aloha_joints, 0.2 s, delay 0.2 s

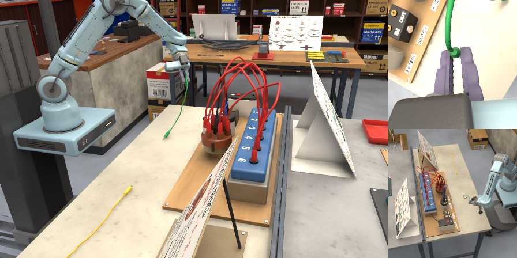R joints -27 36 20 99 -84 86 108, 531 235 188, 40 -57 -72, -82 -57 0, 10. Torso joints 438. Base. Camera 943 -998 575, -27 86 -43, 96 29 -3
[-0.475, 0.630, 0.355, 1.725, -1.473, 1.495, 1.889, 0.14, 0.438, 0.000, 0.000, 0.000]

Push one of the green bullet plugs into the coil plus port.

[-0.373, 0.758, 0.314, 1.432, -1.510, 1.483, 1.652, 0.00, 0.438, 0.000, 0.000, 0.000]
